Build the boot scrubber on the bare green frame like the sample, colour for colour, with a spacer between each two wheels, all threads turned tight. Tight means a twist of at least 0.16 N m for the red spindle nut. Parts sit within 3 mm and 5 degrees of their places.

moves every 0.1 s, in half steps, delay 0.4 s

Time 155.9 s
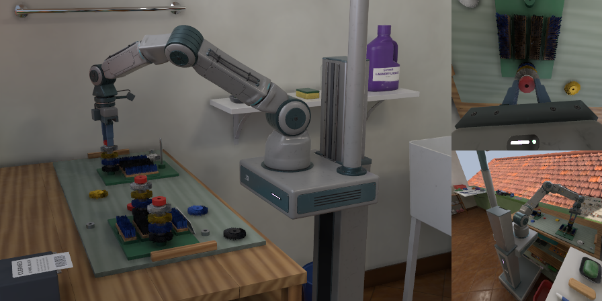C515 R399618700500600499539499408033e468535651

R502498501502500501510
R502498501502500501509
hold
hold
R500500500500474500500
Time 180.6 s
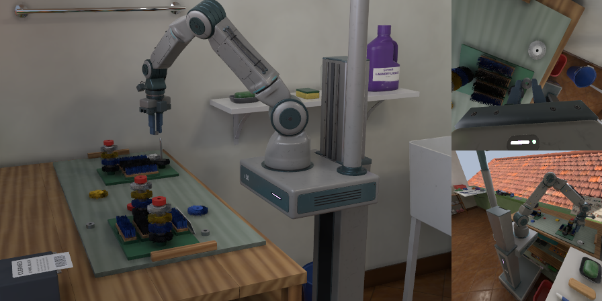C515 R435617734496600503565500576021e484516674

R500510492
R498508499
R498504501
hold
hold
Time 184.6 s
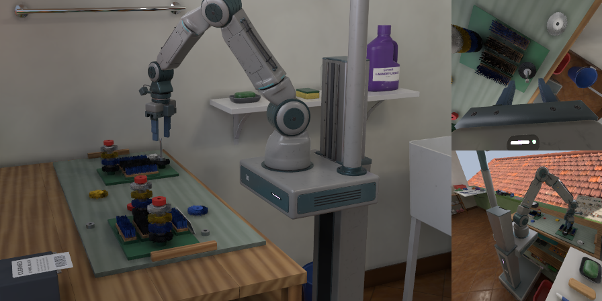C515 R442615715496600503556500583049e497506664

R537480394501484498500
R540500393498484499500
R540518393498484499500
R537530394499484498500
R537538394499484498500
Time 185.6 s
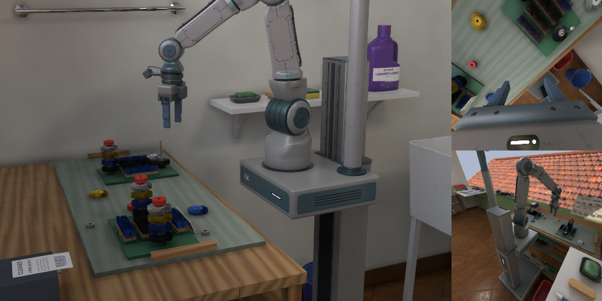C515 R456598673498600501532500595073e533494666

R535556402499486498500
R536556404498486499500
R536556404498486499500
R536558406498486499500
R533562408498486499500e475522425
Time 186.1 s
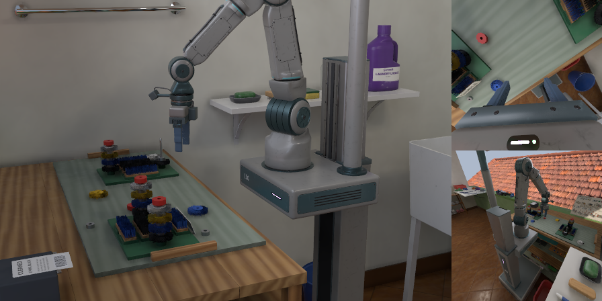C515 R465611648499600501518499598073e531495660

R532562413499488498500e473526422
R525556430500492500500
R517546453
R508530477
R500516492
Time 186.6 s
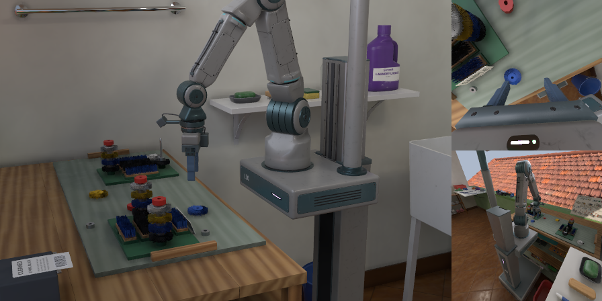C515 R474625624499600500506500600073e525498646

hold
hold
R499500502
hold
hold
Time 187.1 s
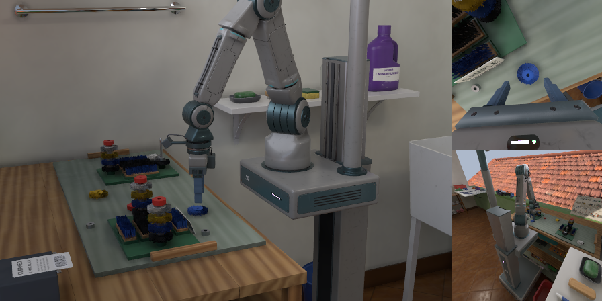C515 R478636613499600500503500600073e521503634

hold
R497522503
R496544507
R496556507501500498500
R497546503
R499528502
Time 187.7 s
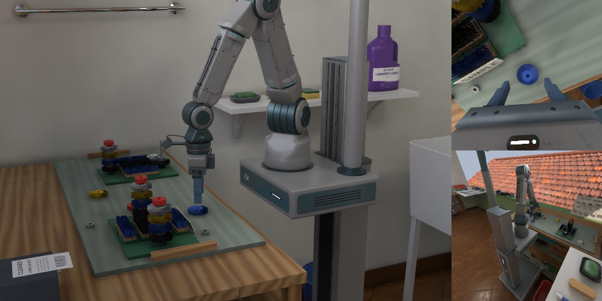C515 R477636614499600500503500600073e520503634

R500510500
hold
R500498500500500500460
R500500500500500500460
R500500500500500500460
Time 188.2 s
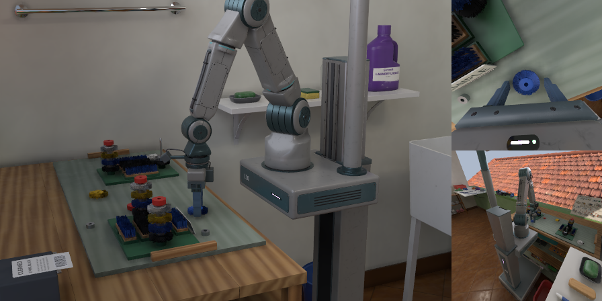C515 R477646615500600500503500600073e512508629

R500500500500500500490
R500500500500500500490
R500500500500500500490
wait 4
R494480515
R484460535
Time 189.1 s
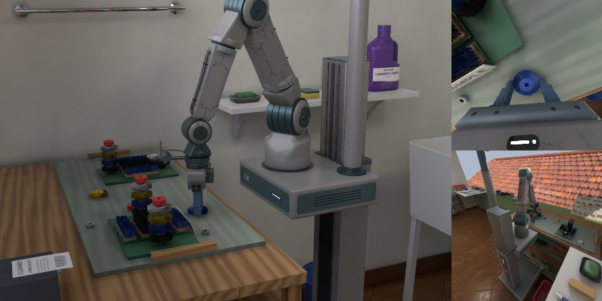C515 R477646615500600500503500600056e512508629

R472450565500502500500
R461454589500506500500
R456458602500506500500
R455460606500506500500
R457462606502506501500
R455466604502508501500
R455466604502508501500
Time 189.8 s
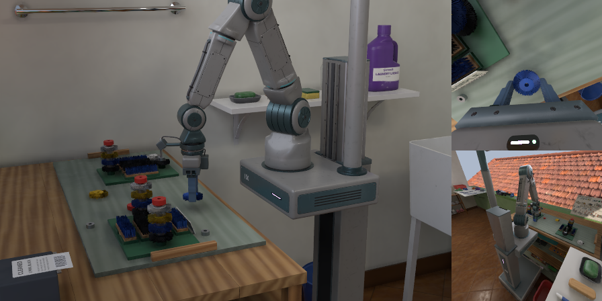C515 R472638626500600500504500600056e514503638

R455466606500508500500
R455466606501508498500
R455468606502508499500
R455470606502508501500
R457470606502506501500
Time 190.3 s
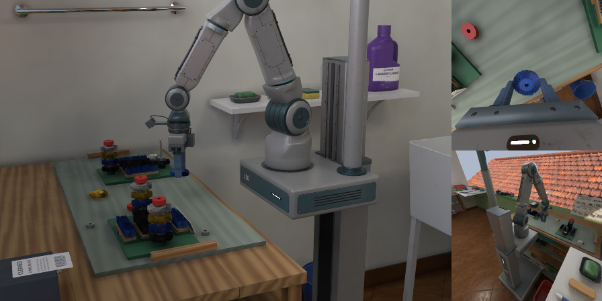C515 R461629652500600500510500599056e514500652

R457470606500506500500
R455470606500508500500
R455472606500508500500e459516520
R455472606502506501500
R455474604502506501500
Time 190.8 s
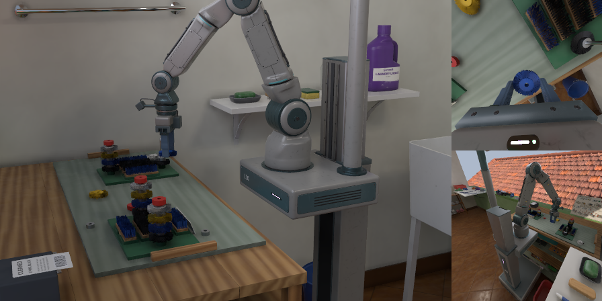C515 R450620679500600500517500599056e510500660

R456480602502506501500
R464492586
R473504561
R485510531
R493510511
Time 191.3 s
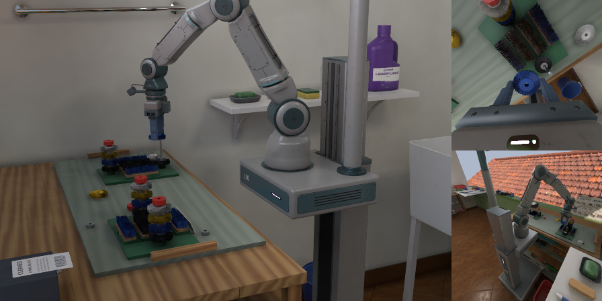C515 R439613705500600500522500598056e500505666

R498508501
hold
R500502500
hold
hold
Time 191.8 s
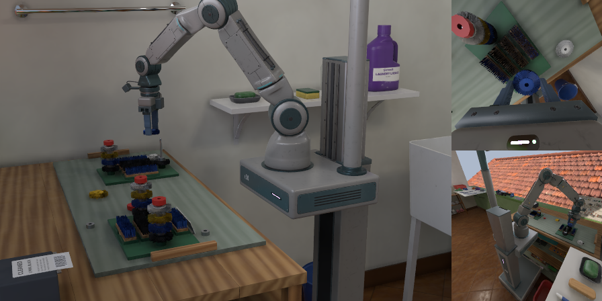C515 R433614719500600500524500597056e492509671

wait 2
R518500496
R536500491
R542502489
R536504491
R522506496
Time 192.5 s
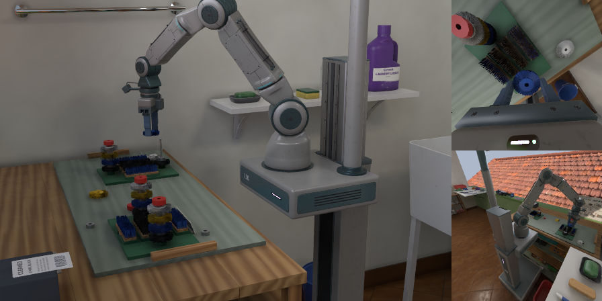C515 R433614719500600500524500597056e492510672

R511508499
R504508499
R500512500
R498516499
R500520500
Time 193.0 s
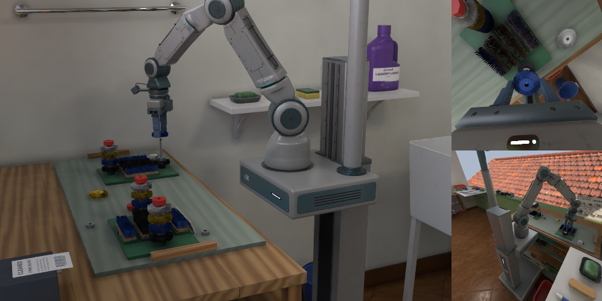C515 R441615717500600500524500597056e497506671

R500514500
hold
hold
hold
R500534500
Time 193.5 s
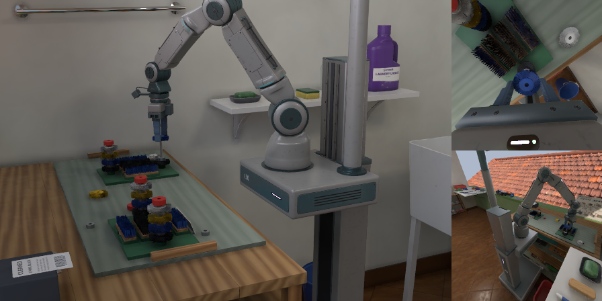C515 R441619717500600500524500597056e496507671

R500566500
R500580500
R500564500500500500512
R502538501
hold
hold
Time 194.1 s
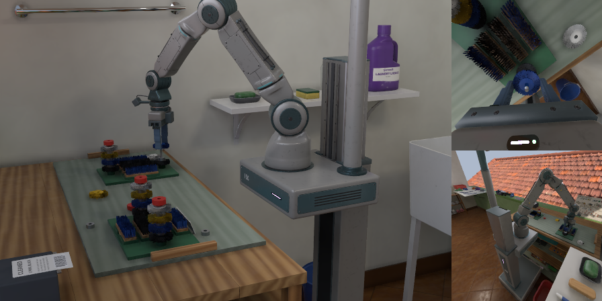C515 R441628717500600500524500597056e492510672

hold
hold
R498472499
R499440496500500500497
R496410484
R492402469500500500489
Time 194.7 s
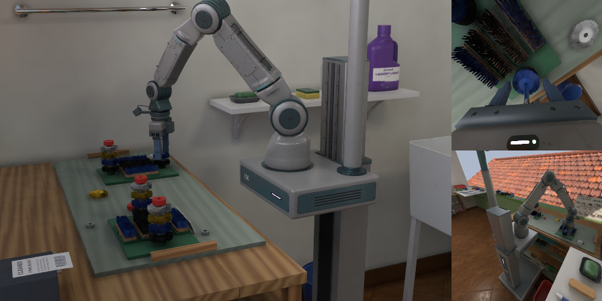C515 R441634717500600500524500597068e487513674

R483410441
R478426419500500500490
R473450399
R471470393500500500493
R470488388
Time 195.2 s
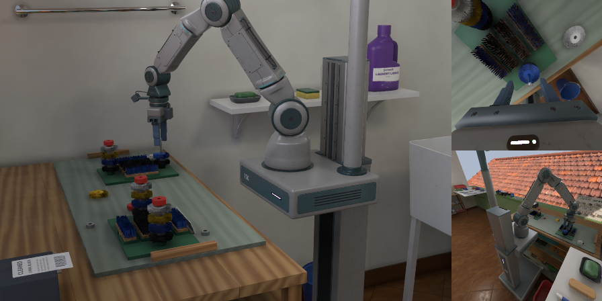C515 R441619714500600500524500597056e496507670

R471496386498498499500
R469504386
R468508388e488512453
R469512386
R471514386500498500500
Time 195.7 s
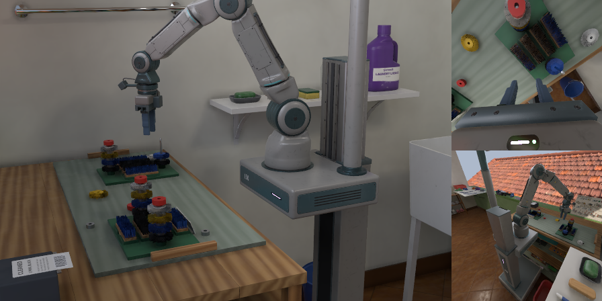C515 R434607690500600501524499597039e504503661

R470518388
R470520388
R470522388
R470522388499498502500
R472524389
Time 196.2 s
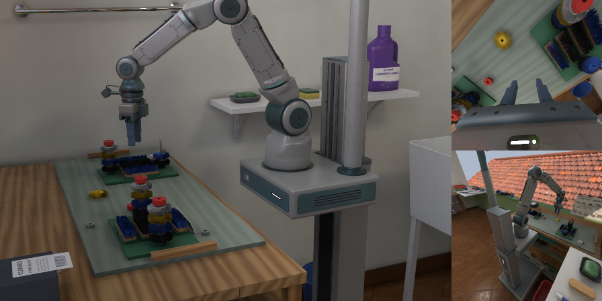C515 R426609662500600500522500597039e501506650

R472526389
R472530389498498499500
R472532391
R471534393
R471538393499498502500
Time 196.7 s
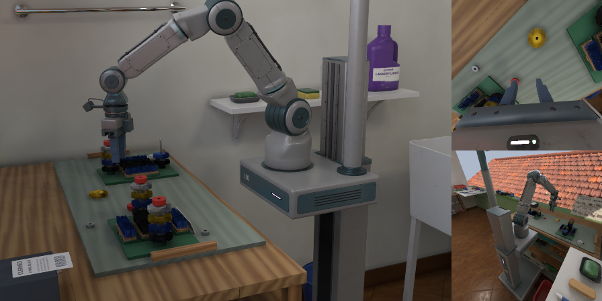C515 R418615634500600501521499598039e495513638

R474546398
R476552406
R483554433
R488550459
R494534484
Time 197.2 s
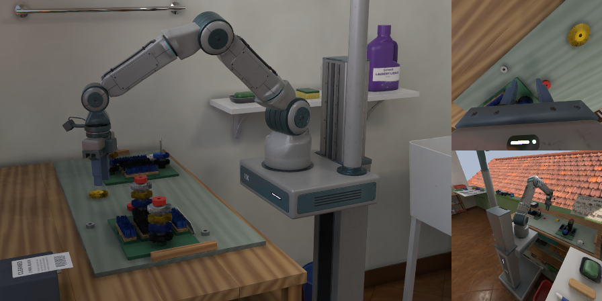C515 R411623607501600500520500598039e488526624

R495518495
R498506501
hold
hold
hold
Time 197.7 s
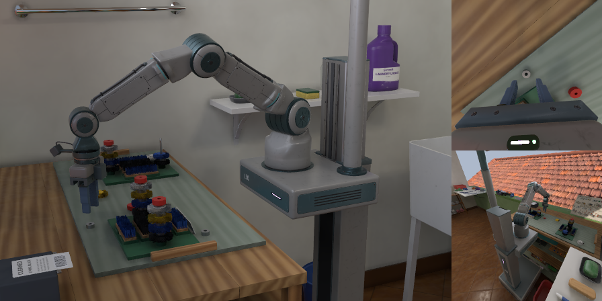C515 R407635591500600500520500598039e482538616

R499522502
R498544501
R498556501
R498546499
R501528502
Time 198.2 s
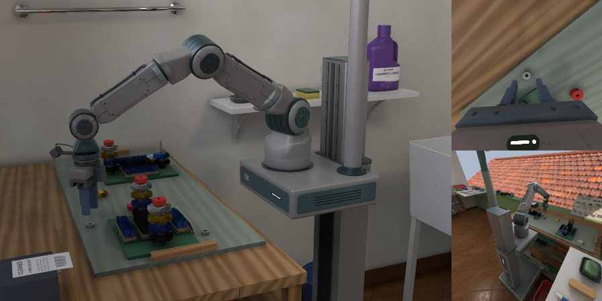C515 R406636592500600500520500598039e482539616

hold
hold
R500498500500500500461
hold
hold
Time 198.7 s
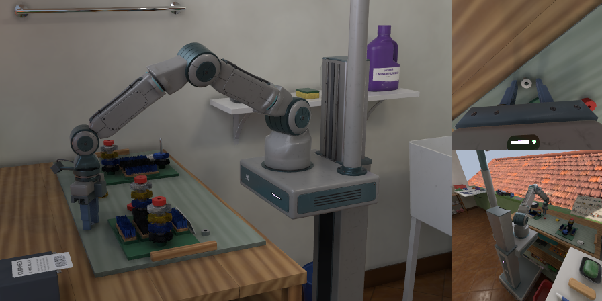C515 R406646592500600500520500598039e479544615

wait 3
R504480518
R509462542
R517450575e522440533
R523456599e524436542
R526460611
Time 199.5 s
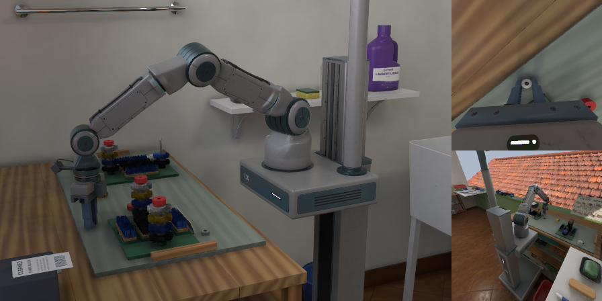C515 R406646592500600500520500598021e479544615

R527464615501502498500
R529466616
R529468614
R529468614
R529468616500502500500
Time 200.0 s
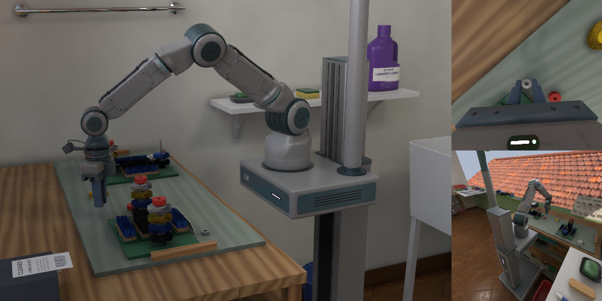C515 R411636610500600500520500598021e484530624

R528468618
R526470617
R527470615502502499500
R529472616
R529472616
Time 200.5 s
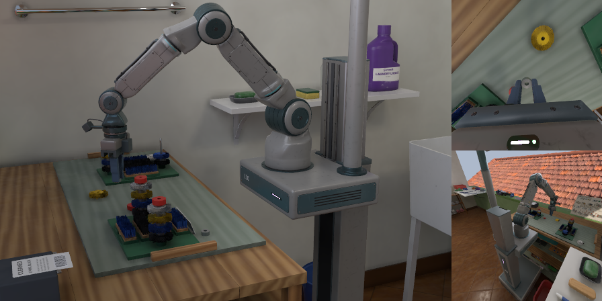C515 R418628639500600499521501598021e489517638

R528472618500502500500
R528472618
R529472616
R529472616
R529476616501502498500
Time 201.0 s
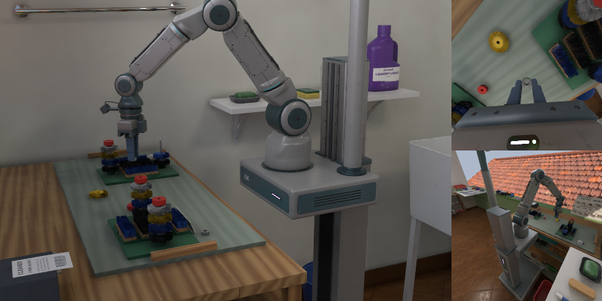C515 R426621668500600500522500597021e494510652

R529478616
R527482613
R522492595e492504529
R517506569
R507512535
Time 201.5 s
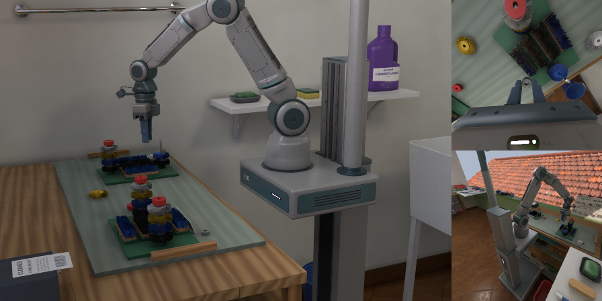C515 R433614697500600500523501597021e498506664

R501510513
R498506501
R498504499
hold
hold
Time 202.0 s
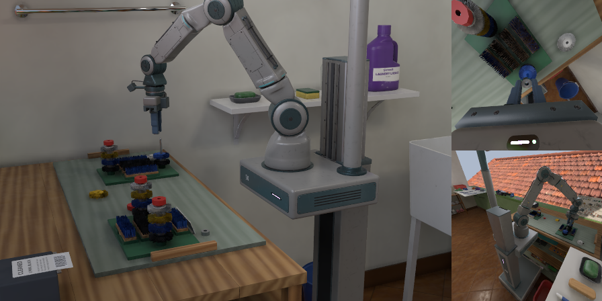C515 R438613717500600499524501597021e496507672

R500500500
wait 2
R511504497
R522506496
R522508496
R513508497
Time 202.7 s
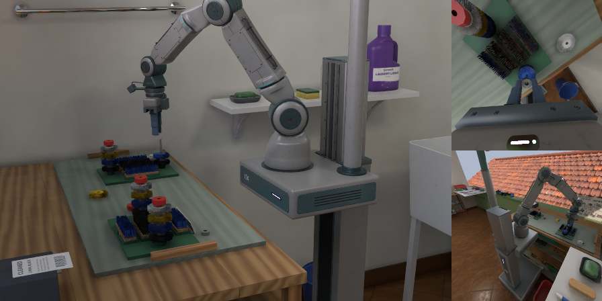C515 R438614717500600500524500597021e496507672

R504510499
R500512500
R500516500
R500518500
R500514500
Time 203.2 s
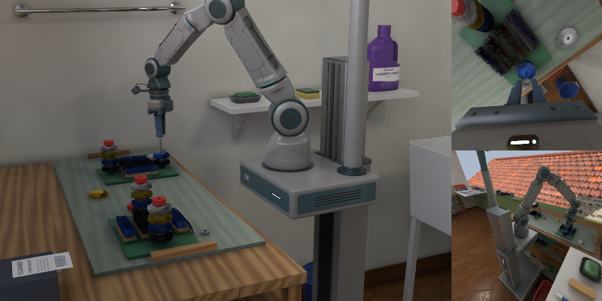C515 R441616717500600500524500597021e497506672

R500506500
hold
hold
R500526500
R500552500
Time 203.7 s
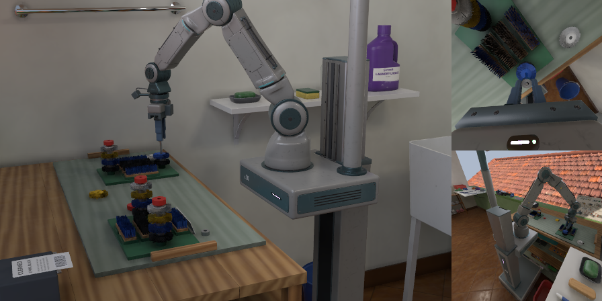C515 R441619717500600500524500597021e496507672

R500562500
R500548500500500500511
R500526500
R500510500
hold
hold
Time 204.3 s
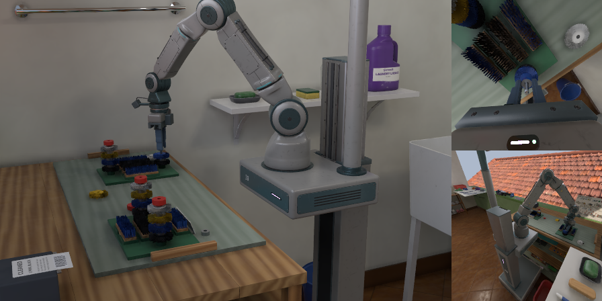C515 R441628717501600500524500597021e491510673

hold
hold
R500472500
R498442499500500500505
R499408498
R498394493500500500512
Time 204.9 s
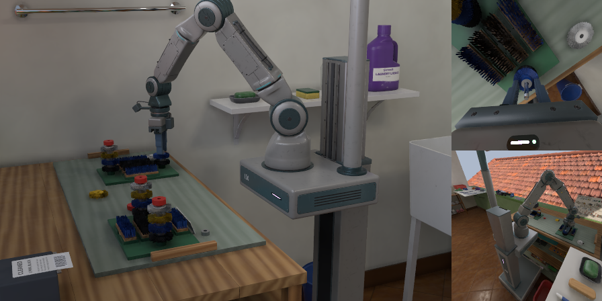C515 R441631717500600500524500597032e489512674

R494386490
R490388485500500500514
R483392472
R472402457500498500510
R458432435
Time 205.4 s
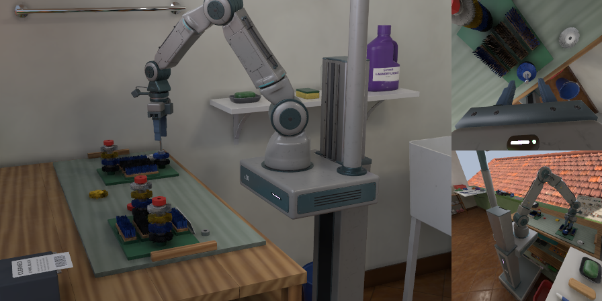C515 R441618716500600500524500597048e498506672

R447468419
R442506410501498498500
R442532410
R443552412500498500500
R445562414
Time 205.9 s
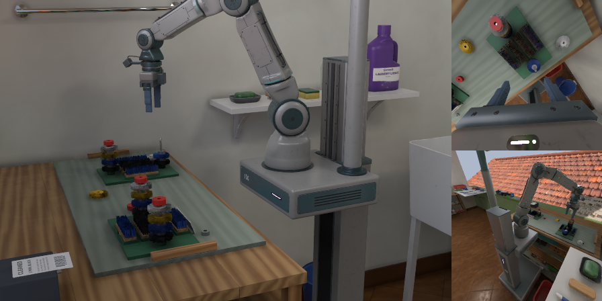C515 R435590708499600500523500597073e508501668

R447568419499498502500
R451570422e448536461
R453572423
R453574423500498500500
R452574425
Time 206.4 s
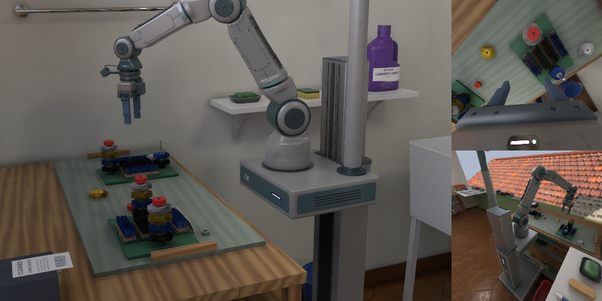C515 R422596688501600500522499598073e498506660

R454576427
R457578430499498502500
R460578435
R468568450
R478556467
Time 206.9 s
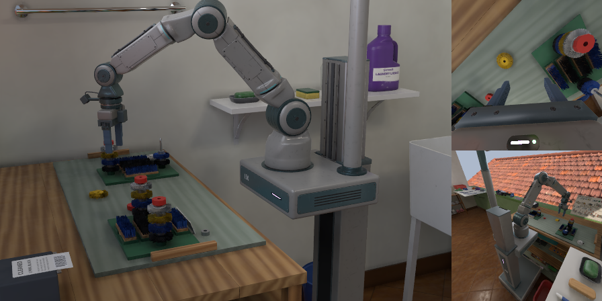C515 R409616667501600501520499598073e485517651

R488534484
R495516496
R498504501
hold
hold
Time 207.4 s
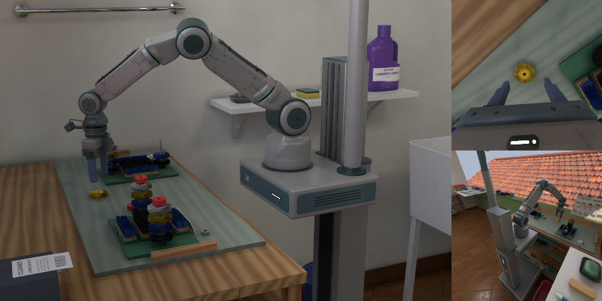C515 R399634653500600501519499598073e474529644

R500500500
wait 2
R500522500
R502544501
R502554501
R500544500
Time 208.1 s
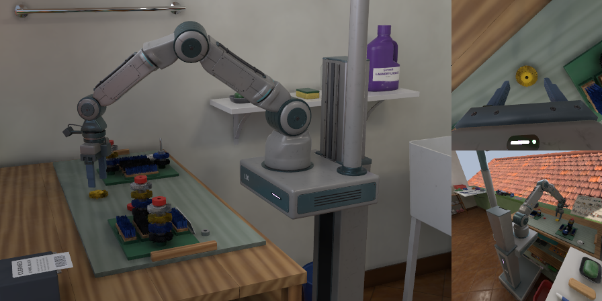C515 R399636652500600500519500598073e473531644

R500526500
R500512500
hold
R500500500498500499460
R500498500498500499460
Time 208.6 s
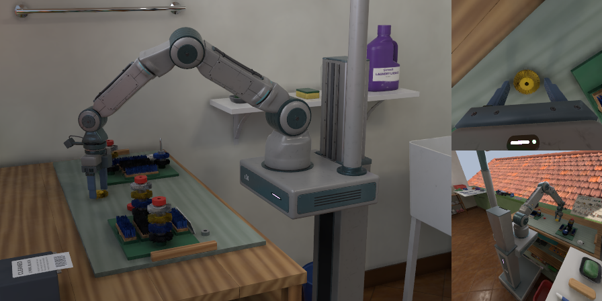C515 R399646652500600500520500598073e470535643

R500498500500500500460
R502500501500500500490
R500500500500500500490
R500500500500500500490
hold
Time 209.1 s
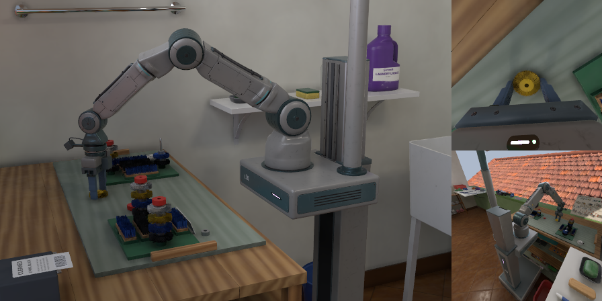C515 R399646652500600499520500598057e469536644

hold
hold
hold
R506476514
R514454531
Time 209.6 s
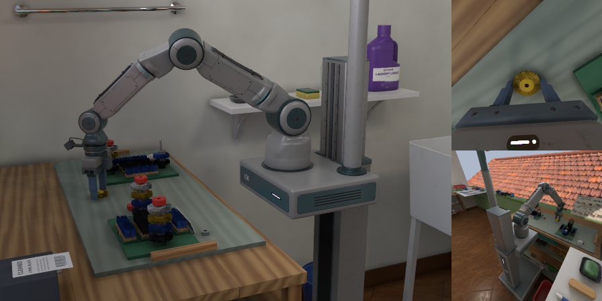C515 R399646652500600500519500598057e469536644

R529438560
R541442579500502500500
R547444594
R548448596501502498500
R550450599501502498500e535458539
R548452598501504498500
